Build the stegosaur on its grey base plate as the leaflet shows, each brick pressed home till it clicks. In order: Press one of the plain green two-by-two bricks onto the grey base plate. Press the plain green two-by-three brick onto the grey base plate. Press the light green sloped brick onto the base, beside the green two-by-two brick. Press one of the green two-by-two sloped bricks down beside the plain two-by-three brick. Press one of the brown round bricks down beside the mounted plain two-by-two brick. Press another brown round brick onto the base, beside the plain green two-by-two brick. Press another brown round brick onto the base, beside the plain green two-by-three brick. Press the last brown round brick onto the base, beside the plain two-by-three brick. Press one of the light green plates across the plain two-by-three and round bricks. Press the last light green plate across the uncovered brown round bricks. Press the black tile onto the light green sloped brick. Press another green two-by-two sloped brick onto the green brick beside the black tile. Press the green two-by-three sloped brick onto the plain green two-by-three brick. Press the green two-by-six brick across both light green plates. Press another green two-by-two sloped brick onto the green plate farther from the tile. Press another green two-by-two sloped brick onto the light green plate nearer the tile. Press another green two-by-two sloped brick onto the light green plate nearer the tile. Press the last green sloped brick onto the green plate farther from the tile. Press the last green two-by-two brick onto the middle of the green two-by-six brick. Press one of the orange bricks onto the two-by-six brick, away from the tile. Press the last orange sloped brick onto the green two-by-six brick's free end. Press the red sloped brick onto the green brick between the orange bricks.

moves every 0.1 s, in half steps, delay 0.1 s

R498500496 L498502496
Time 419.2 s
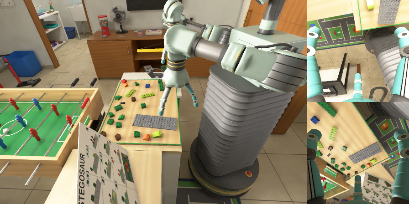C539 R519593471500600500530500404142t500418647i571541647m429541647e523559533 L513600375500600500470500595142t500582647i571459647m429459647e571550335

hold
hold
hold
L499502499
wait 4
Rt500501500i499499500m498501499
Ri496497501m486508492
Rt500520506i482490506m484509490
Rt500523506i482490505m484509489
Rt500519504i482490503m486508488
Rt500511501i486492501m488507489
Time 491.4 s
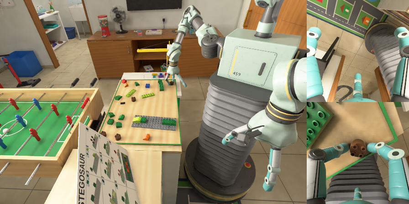C539 R527669520500600500594500533096t500473647i524514647m402556627e557557552 L562600314500600500422500562142t500582647i571459647m429459647e630551314

Rt500503499i497498499
Rt500505498i495497498
Rt500507497i494495497
Ri494494497
Rt500506498i494492496
Rt500505499i494491496
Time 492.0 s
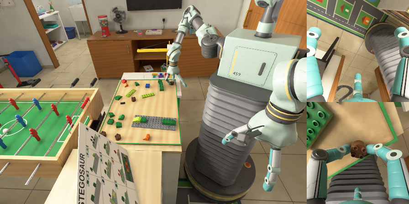C539 R527669520500600500594500533092t500477646i521514647m402556627e557557552 L562600314500600500422500562142t500582647i571459647m429459647e630551314

hold
hold
R500492497
R501480496e511466491
R501464496e505442483
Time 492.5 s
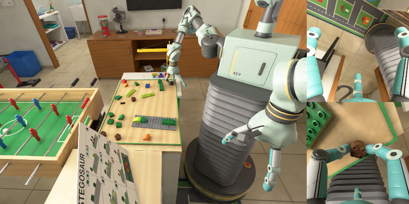C539 R527668520500600500594500533092t500476647i521513646m402556627e557556552 L562600314500600500422500562142t500582647i571459647m429459647e630551314

R500456494e496426475
R500458494e499430475
R498468496e502444477
Re507466487
hold
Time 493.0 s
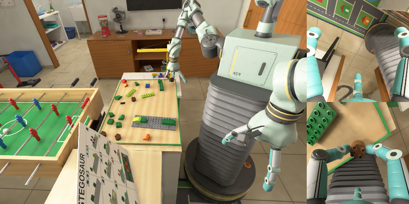C539 R527660520500600501594500533092t500476647i521513646m402556627e554544547 L562600314500600500422500562142t500582647i571459647m429459647e630551314

R501500496
hold
hold
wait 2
R482500481500496500500
R464500463500490500500
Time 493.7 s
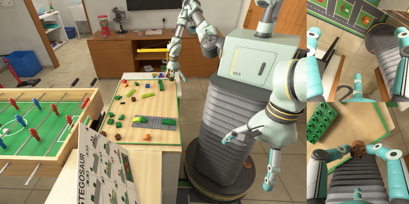C539 R527659520500600500594500533092t500476647i521513646m402556627e554543547 L562600314500600500422500562142t500582647i571459647m429459647e630551314

R439500440500482500500
R424500423500476500500
R414500408500472500500
R411500396500470500500
R415500389500470500500
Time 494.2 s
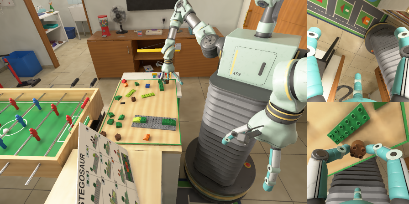C539 R515659509500600500589500545092t500476647i521513646m402556627e539547544 L562600314500600500422500562142t500582647i571459647m429459647e630551314

R417500384500470500500
R426498378500470500500
R431498375501470501500
R440498372500468503500
R447500370500468503500
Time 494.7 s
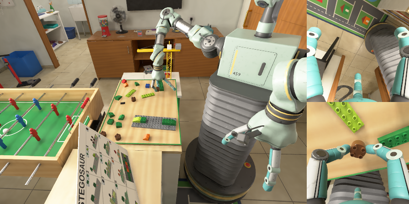C539 R497658484500600500577500564092t500476647i521513646m402556627e515558535 L562600314500600500422500562142t500582647i571459647m429459647e630551314

R454500366499470501500
R462500362500470500500
R468498359500470500500
R476498359500468500500
R483500363500470500500
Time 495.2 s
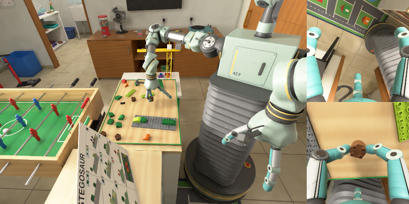C539 R488658456500600500560500580092t500475647i521513646m402556627e496578520 L562600314500600500422500562142t500582647i571459647m429459647e630550314

R491504370500472500500e453574407
R495514391500476503500e467556419
R498524415500480503500
R500534450500486500500
R499536475500492500500
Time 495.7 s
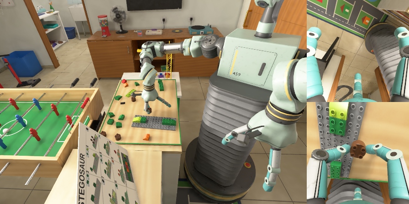C539 R485659431500600500543500590092t500475647i521513646m402556627e486596499 L562600314500600500422500562142t500582647i571459647m429459647e630550314

R500528492
hold
hold
hold
hold
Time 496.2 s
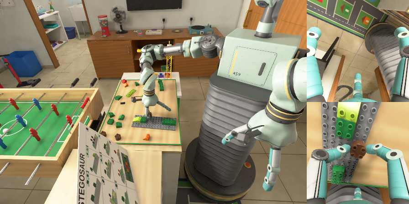C539 R485664428500600500540500592092t500475647i521513646m402556627e485599496 L562600314500600500422500562142t500582647i571459647m429459647e630550314

R503502497494500503500
R503504497490500502500
R504508498490500502500
R501510499
R500512497
R498512496
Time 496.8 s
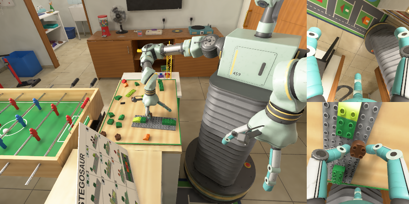C539 R486665428499600495540505592092t500475647i521513646m402556627e486599498 L562600314500600500422500562142t500582647i571459647m429459647e630550314

R498512496
R500510497
R500508497
R500508497
hold
